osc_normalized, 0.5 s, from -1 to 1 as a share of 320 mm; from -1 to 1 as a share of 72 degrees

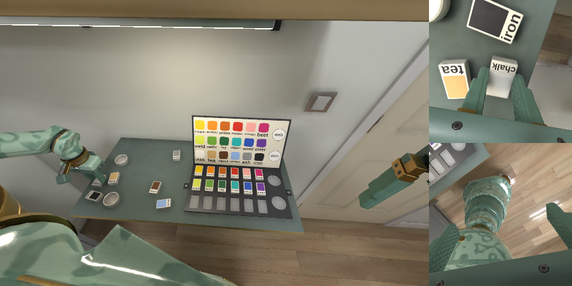R 294 -186 346, 0 0 -100, 0 -100 0, 110. L 232 580 22, -1 -1 -100, -31 95 0, 29. Base. Head 24 46. Camera 112 33 566, 63 28 -72, 41 -91 0

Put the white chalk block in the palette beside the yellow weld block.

[0.000, 0.000, 0.000, 0.000, 0.000, 0.000, -1.00, 0.022, -0.103, 0.138, 0.000, 0.000, 0.000, 0.98, 0.000, 0.000, 0.000, 0.000, 0.000]
